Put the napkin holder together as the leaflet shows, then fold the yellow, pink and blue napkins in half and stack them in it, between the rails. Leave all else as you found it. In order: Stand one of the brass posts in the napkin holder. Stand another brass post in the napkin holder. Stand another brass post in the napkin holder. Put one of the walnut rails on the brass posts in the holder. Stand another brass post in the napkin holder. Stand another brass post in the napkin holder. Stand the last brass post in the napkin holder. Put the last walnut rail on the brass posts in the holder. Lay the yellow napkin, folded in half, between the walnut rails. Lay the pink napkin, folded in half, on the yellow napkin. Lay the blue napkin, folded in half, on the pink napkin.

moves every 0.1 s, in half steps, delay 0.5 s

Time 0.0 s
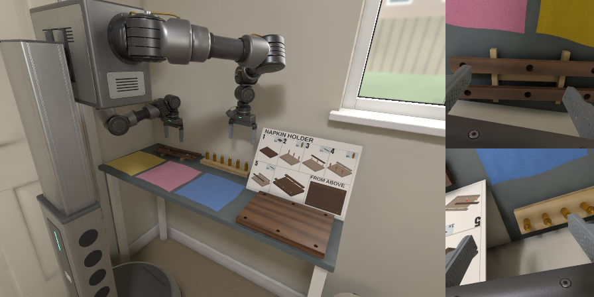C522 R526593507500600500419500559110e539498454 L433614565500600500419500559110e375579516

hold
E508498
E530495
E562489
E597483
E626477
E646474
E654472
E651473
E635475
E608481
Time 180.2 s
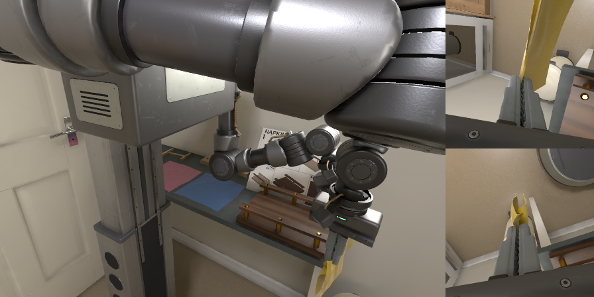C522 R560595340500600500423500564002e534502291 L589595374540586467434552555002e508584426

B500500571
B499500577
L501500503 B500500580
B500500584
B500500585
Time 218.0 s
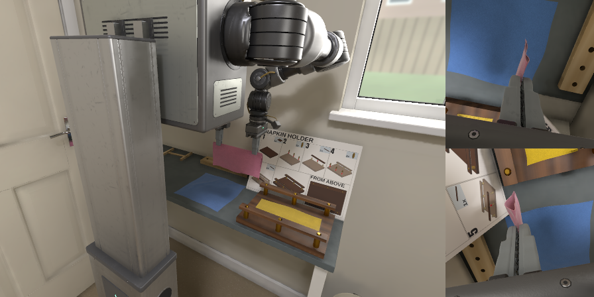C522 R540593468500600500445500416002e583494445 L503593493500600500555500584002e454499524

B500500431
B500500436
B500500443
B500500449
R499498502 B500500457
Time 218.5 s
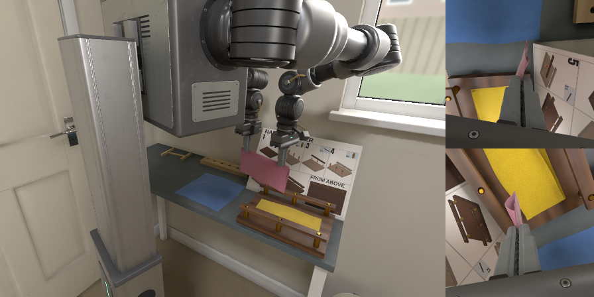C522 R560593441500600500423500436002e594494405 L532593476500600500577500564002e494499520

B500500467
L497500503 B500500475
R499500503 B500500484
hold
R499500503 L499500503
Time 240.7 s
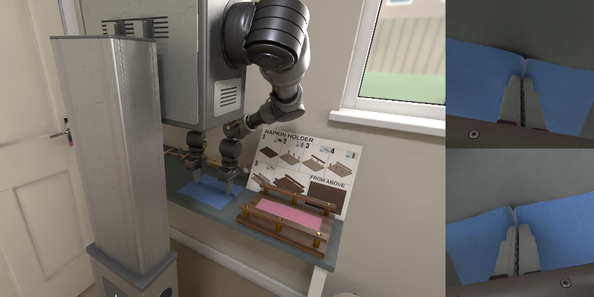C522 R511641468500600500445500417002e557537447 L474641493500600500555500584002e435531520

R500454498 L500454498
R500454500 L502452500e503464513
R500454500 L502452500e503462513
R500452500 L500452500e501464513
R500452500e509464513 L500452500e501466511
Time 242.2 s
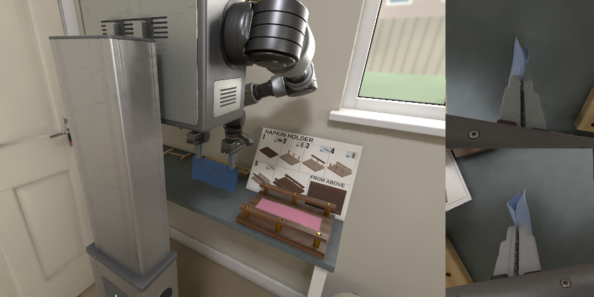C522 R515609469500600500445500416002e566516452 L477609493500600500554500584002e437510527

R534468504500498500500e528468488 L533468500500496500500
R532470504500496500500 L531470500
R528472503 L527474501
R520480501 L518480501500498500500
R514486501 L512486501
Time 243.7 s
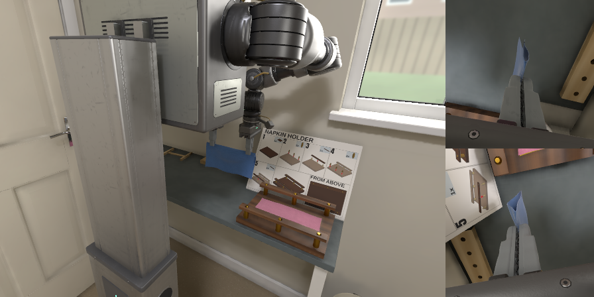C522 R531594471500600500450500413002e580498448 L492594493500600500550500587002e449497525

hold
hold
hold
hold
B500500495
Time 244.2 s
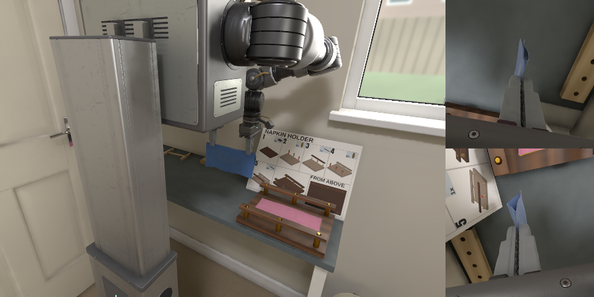C522 R531594471500600500450500413002e580498448 L492594493500600500550500587002e449497525

B500500484
B500500469
R503500497 B500500455
L505500497 B500500444
R505500497500502500500 B500500434
L502500498 B500500426
R500500498 B500500421
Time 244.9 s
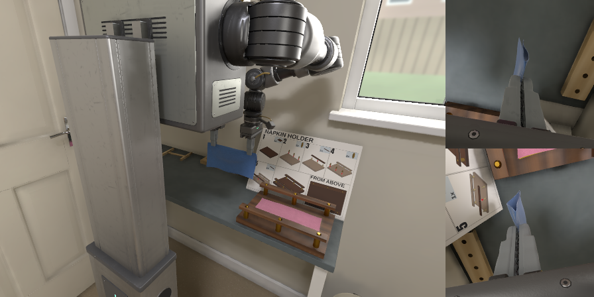C522 R533594469500600500448500415002e581498446 L495594493500600500552500585002e451497525

L500498498 B500500421
B500500422
B500500425
L500500500 B500500430
B500500438
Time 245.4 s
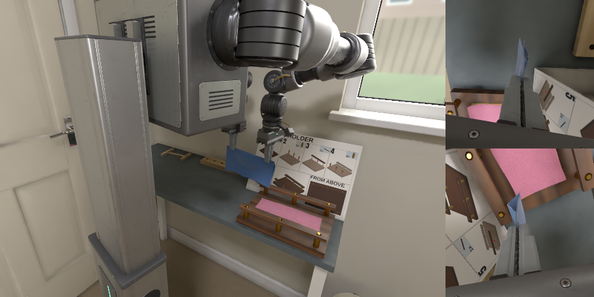C522 R549594451500600500430500429002e590498420 L517594482500600500570500572002e479497524

L498500500 B500500450
R499498502 B500500463
L497500503 B500500475
hold
R498500505 L498500505
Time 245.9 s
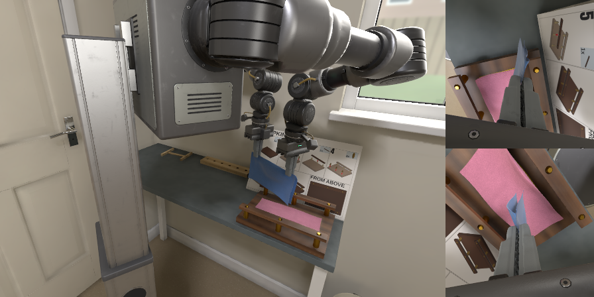C522 R562594425500600500413500450002e594498384 L540594464500600500586500551002e515497514

hold
hold
R499500498
hold
hold
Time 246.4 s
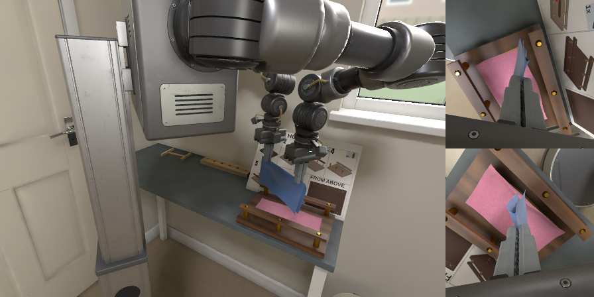C522 R565594415500600500409500459002e592498368 L547594456500600500591500542002e530497507

hold
hold
hold
hold
R507500502500496500500 L501500497500496500500
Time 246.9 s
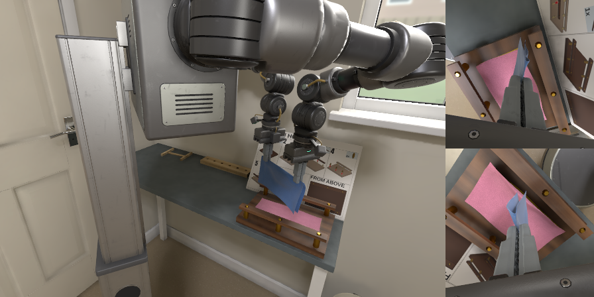C522 R565594415500600500409500459002e592498368 L547594456500600500591500542002e530497507

R515500505500492500500 L503500497500492500500
R524500508500486500500 L503500497500486500500
R532500511500480500500 L505500496500482500500
R540498515500476500500 L507500495500478500500
R543498518500474500500 L509500495500474500500
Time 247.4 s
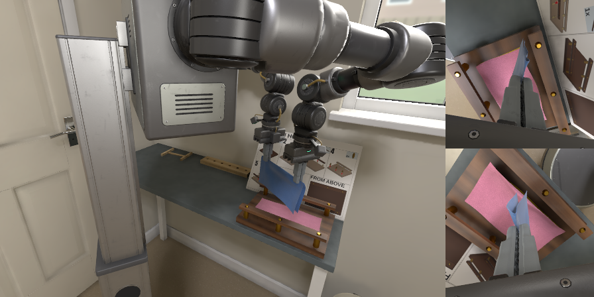C522 R565594415500600500409500459002e592498368 L547594456500600500591500542002e530497507

R544498519500472500500 L508500493500472500500
R542500520500472500500 L510500492500472500500
R543500522501472497500 L509500490500472500500
R543500522501472497500 L511498489500472500500
R543500522500470500500 L511498489500472500500
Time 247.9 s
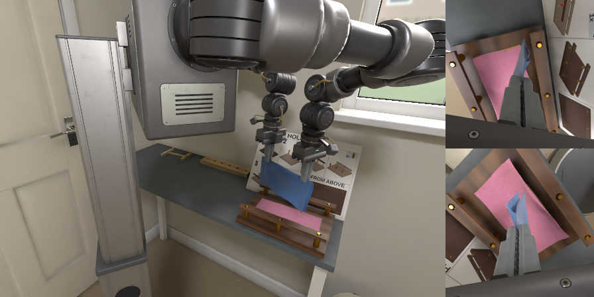C522 R574594419500600500418500443002e592497368 L548594455500600500582500557002e530498506

R540500521500472500500 L513500491500472500500
R536502520500474500500 L512506491500474500500
R529508521500478500500 L510510494500478500500
R521516515500486500500 L508516499499486498500
R511522511 L506520504
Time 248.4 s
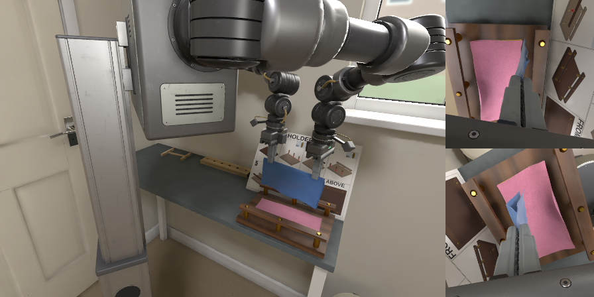C522 R584594423500600500433500426002e591495370 L551594453500600500567500574002e531500505

R505524507 L505524507
R503524507e492510514 L502524506
R504524505 L502524506e500510496
R504522505 L502522506
R501520504 L504520505
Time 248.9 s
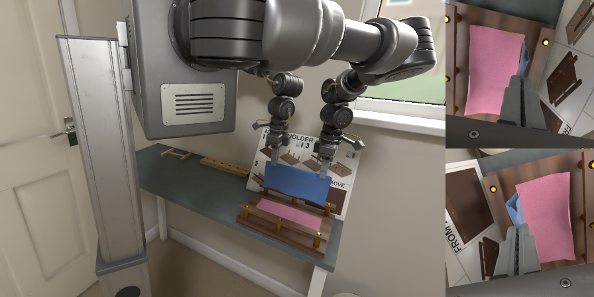C522 R591596428500600500447500415002e589495375 L553596452500600499553500585002e532502503

R501518504 L503518503
R501514504 L501514504
R501510502 L501510502
hold
hold
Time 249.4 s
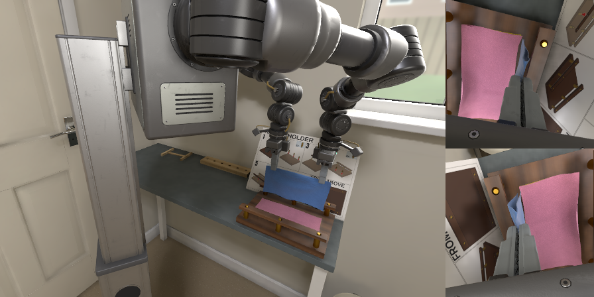C522 R592602430500600500447500415002e588499378 L554602453500600499553500585002e531505502

hold
hold
hold
hold
hold
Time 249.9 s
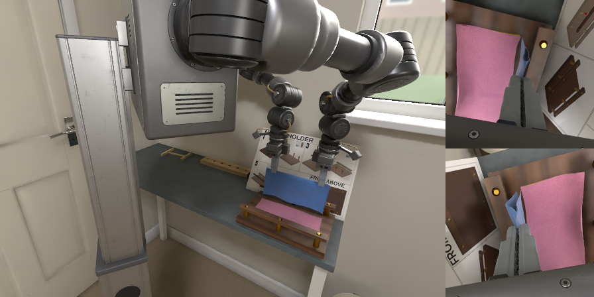C522 R592605430500600500447500415002e587501379 L555605454500600499553500585002e531508502

hold
hold
R500504500 L500502500
R500508500 L500508500501500502500
R501514502 L501514502
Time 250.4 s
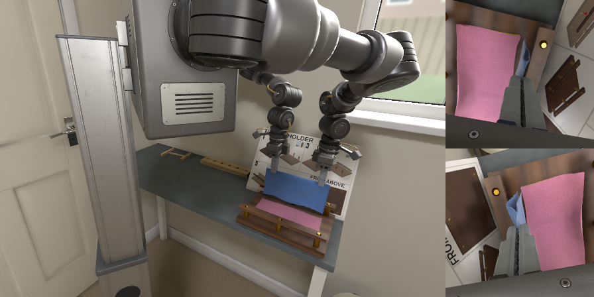C522 R592605430500600500447500415002e587501379 L555605454500600499553500585002e531508502

R503518501 L501518502
R500522500 L500520500502500499500
R499524496502500499500 L497524497
R495520491503500497500 L494522490504500499500
R490518485505500496500 L492516486505500496500
R488514481505500496500 L488512481505500496500
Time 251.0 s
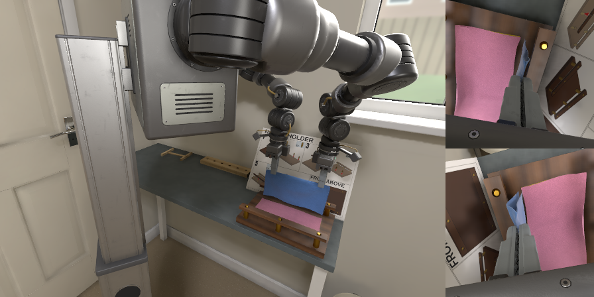C522 R593607430500600500447500415002e586502380 L555607454499600500553501585002e531509502

R488514481506500498500 L486512482505500496500
R489512483506500498500 L486514482506500498500
R489512483 L489514483
R488512481504500499500 L488514481504500499500
R488514481 L488514481
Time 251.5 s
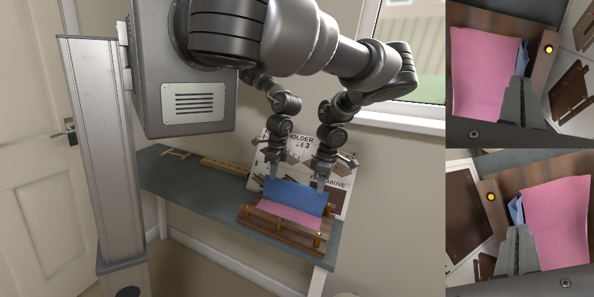C522 R592612428502600502447503415002e587506378 L554612452501600502553497585002e532513499

R486516482503500497500 L488514479504500499500
R488514481 L488514481
R488514481502500499500 L489514483503500497500
R488514481502500499500 L487514484
R488514481504500499500 L487514484
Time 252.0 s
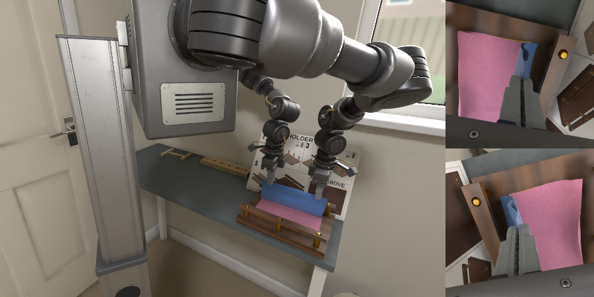C522 R588616423503600506447507416002e590509370 L550616447503600506553493584002e533517493

R488514481 L486514482502500499500
R488516481502498499500 L488516481504500499500e507510474
R489516483501498497500 L488516481
R489518483 L489516483502500499500
R490516485502500499500 L489516483
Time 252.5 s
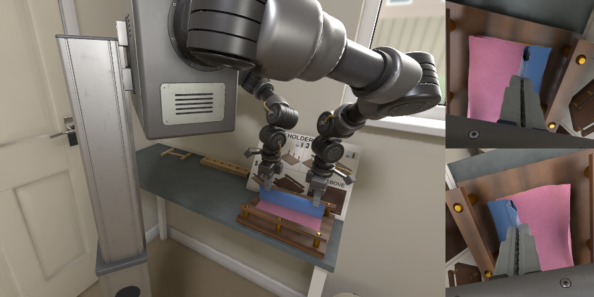C522 R586619419505600508447509416002e590511367 L548619443505600508553491584002e534520489

R489518483502500499500 L490518485502500499500
R489518483 L490518485
R489518483502500499500 L489518483501500497500
R490516485 L489516483501500497500
R489516483502500499500 L487516484
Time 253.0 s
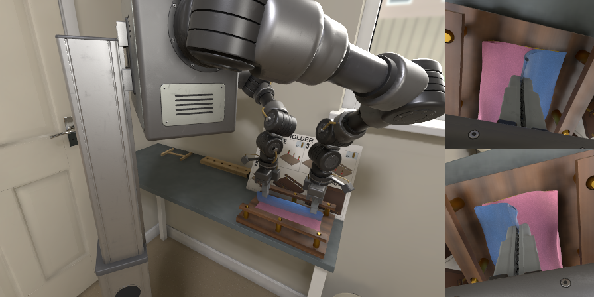C522 R583623414506599509448511416002e591515362 L545623438505599510553489584002e535524483

R489518483e500508489 L487518484502500499500
R490516485502500499500 L490516485
R492514486 L493514488502500499500
R494510490 L494510490
R495508493501500497500e499514485 L495508491
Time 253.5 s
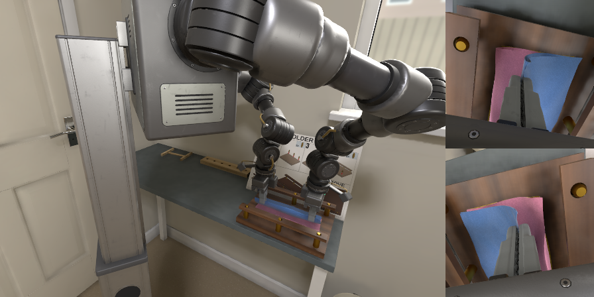C522 R580628410507599511448513416002e591518358 L542628434507599511553487584002e534528478

hold
R499502498500500500500
hold
hold
hold
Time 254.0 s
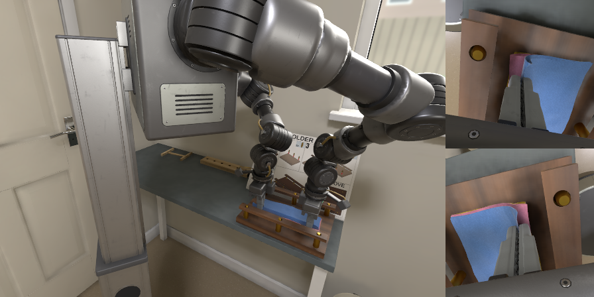C522 R578631407507599512448514416002e591520356 L540631431507599512553486584002e534531475

R500500500500500500510 L500500500500500500510
R500500500500500500507 L500500500500500500507
hold
hold
R498498501500500500510 L498500501500500500510
hold
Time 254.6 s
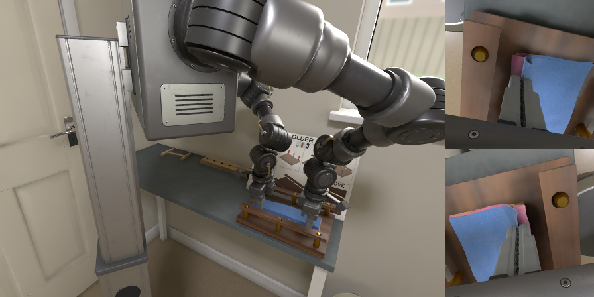C522 R578631407507599512448514416002e591521355 L540631430507599512553486584002e534532474

hold
hold
hold
hold
hold
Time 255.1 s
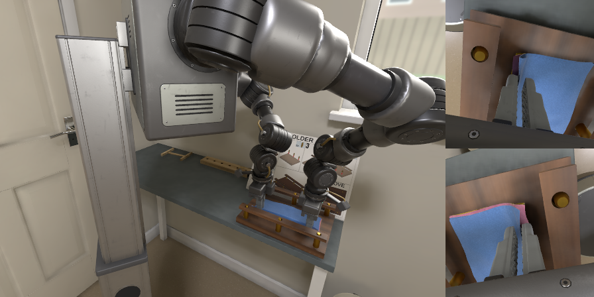C522 R578631407507599512448514416010e591521355 L540631430507599512553486584008e534532475

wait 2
R499498498 L500496500
R499492498 L500492500
R500484500 L500484500
R500478500 L500480500
R500474500 L502474499
R500470500 L500472500
R499468503498500501500 L500468500498500501500
R498468501496500501500 L500468500496500501500e507474512
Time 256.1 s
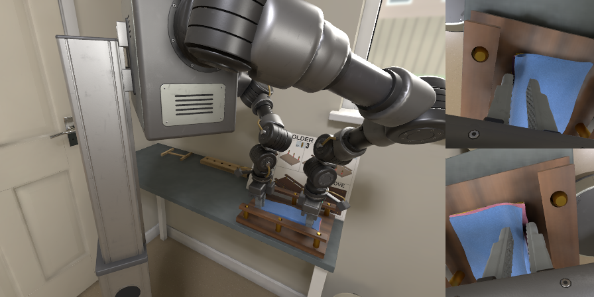C522 R578631407507599512448514416018e591521355 L540631431507599512553486584017e534531475

R498468501495500504500 L500468500494500502500e508472514
R500468500493500505522 L500470500495500504522e511466511
R500472500 L498472501495500504500e509470512
R500474500494500502500 L500472500495500504500e506474510
R499480498 L500478500
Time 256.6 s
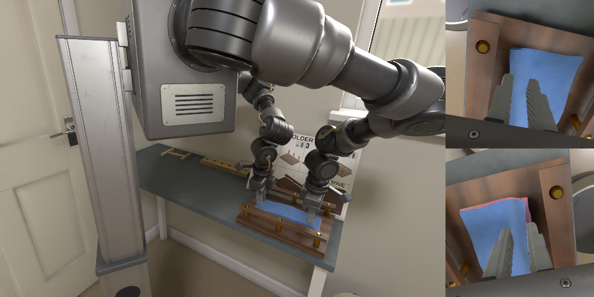C522 R578624407507599512448514416018e593516354 L540624430507599512553486584017e535528476

R498484501496500501500 L500486500
L498492501498500501500
R500496500
hold
hold
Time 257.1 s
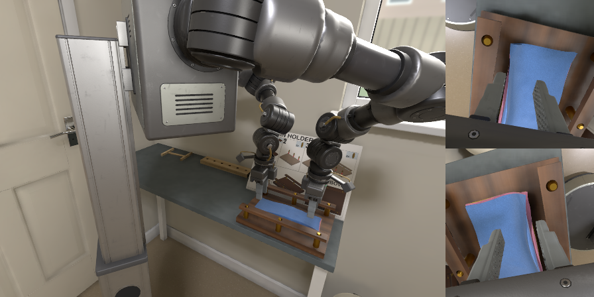C522 R578617407505600507447509415040e594511356 L540617431504600507553491584039e537520479

R500494496499502503540 L497494503498500501540
R498484490497502503500 L491484510496502501500
R498474479495504504500 L485474521493504505500
R495468470493506505500 L478470532491506505500
R496468461493508505500 L472470543493506505500
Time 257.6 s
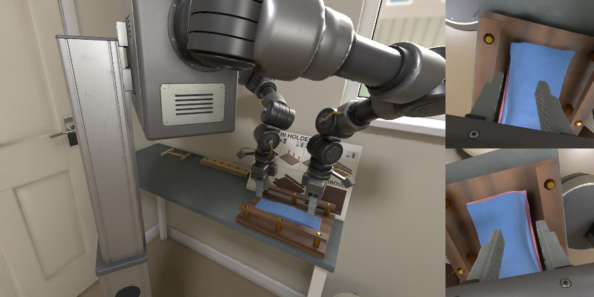C522 R578614407504600506447507415040e594509357 L540615431504600506553493584039e537519481

R493474455495508504500 L466476550497510503500
R495482448497508503500 L464484557499512503500
R495488444498508501500 L461492560498512501500
R495492442500508500500e505488453 L461496560500512500500e469488559
R493494443500508500500 L461496560500512500500
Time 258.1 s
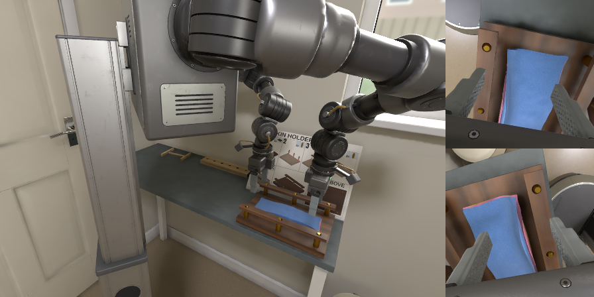C522 R577609402501600502444502417078e595505354 L537609435501600501556498583079e536516488

R493492443500510500500 L461496560501512502500
R493494443500510500500 L461496560500512500500
R494492445500508500500 L461496560500512500500
R494494445500508500500 L461496560500512500500
R494492445498508501500 L462496562500512500500
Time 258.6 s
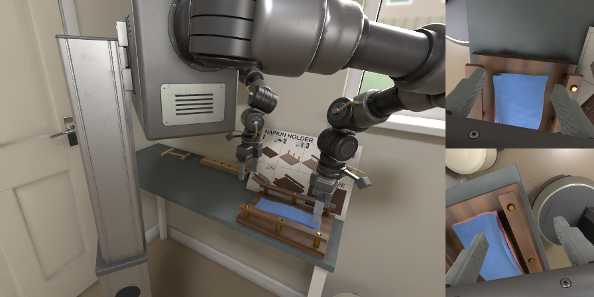C522 R576605389500600500438500421080e597502344 L527606450500600500564500577079e529513504

R494494445498508501500 L461496560500512500500
R495494448500508500500 L463496555500510500500
R495494453500508500500 L469496546500510500500e453488540
R496494463 L476498537503508501500
R497496475500504500500 L484498525
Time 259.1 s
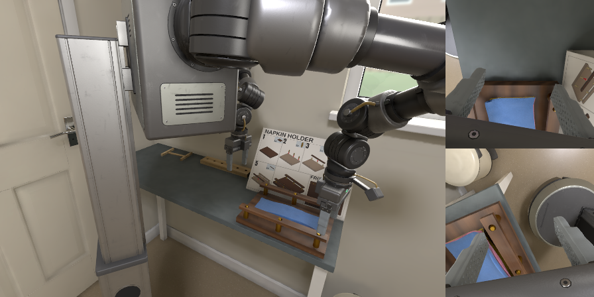C522 R575604375500600501432500426080e597500330 L518605465500600500572500570079e518511519

R499500487 L492500514500502500500
hold
hold
hold
hold
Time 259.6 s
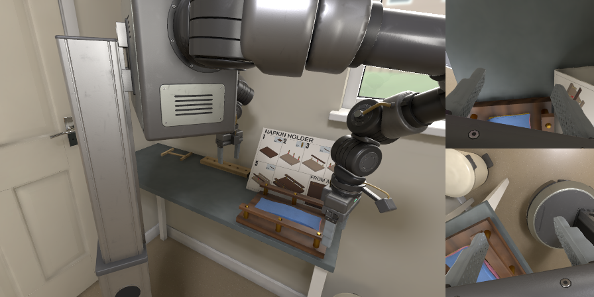C522 R573602363500600500428500431080e595499316 L509604477500600500577500563079e504508532

hold
hold
hold
hold
hold
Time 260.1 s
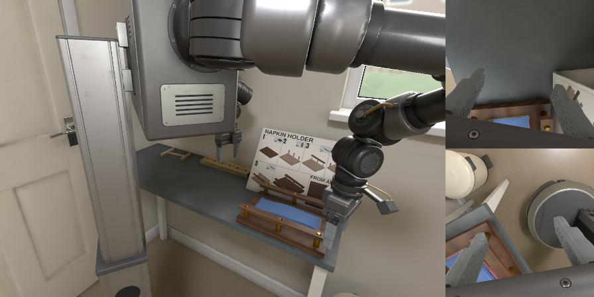C522 R573602362500600500428500431080e595499315 L509604478500600500578500563079e503508533

hold
hold
hold
hold
hold
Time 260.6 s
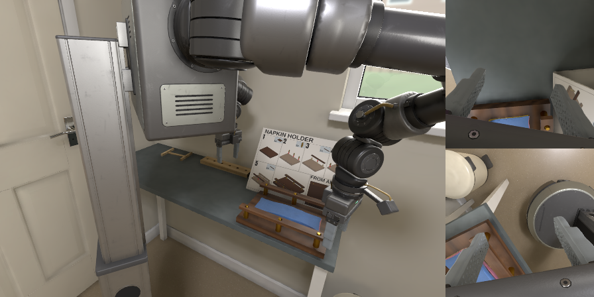C522 R573602362500600500428500431080e595499315 L509604478500600500578500563079e503508533

done
